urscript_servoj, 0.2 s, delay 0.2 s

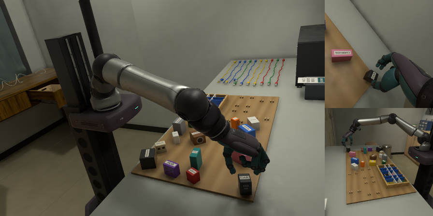R joints 39 66 34 39 -3 53 -51, 741 -253 864, 0 0 -100, 93 36 0, 43, tips 15 18 125, 24 76 125, 7 76 125, -10 40 66, -21 39 60. Torso joints 576. Base. Camera 861 -785 1300, -49 77 -40, 87 47 -17
servoj([0.6778, 1.1576, 0.5872, 0.6838, -0.0447, 0.9297, -0.8929])
rq_move(141)
set_thumb([0.015, 0.018, 0.125])
set_index([0.024, 0.076, 0.125])
set_middle([0.007, 0.076, 0.125])
set_ring([-0.010, 0.040, 0.066])
set_little([-0.021, 0.039, 0.060])
set_torso([0.576])
set_base([0.000, 0.000, 0.0000])

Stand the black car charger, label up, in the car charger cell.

servoj([0.6778, 1.1632, 0.5868, 0.6915, -0.0448, 0.9171, -0.8955])
set_thumb([0.015, 0.019, 0.124])
set_index([0.024, 0.075, 0.126])
